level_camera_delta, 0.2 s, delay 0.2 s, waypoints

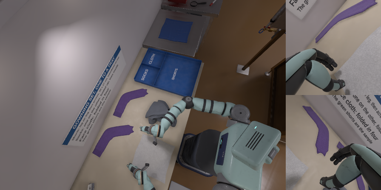R -76 1061 146, 1 100 0, -93 1 37, 44, tips 13 10 104, 18 67 106, 4 66 105. L -183 1179 -103, 0 100 1, 93 0 -37, 34, tips 12 -16 104, 18 -63 105, 4 -63 105. Base. Camera 1213, -9 92 39, 100 10 0

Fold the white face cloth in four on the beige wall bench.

R480600470500500501490t500506501i500496500m500497499 L500500500499500500501t500500500i500500500m500500500 B500500500
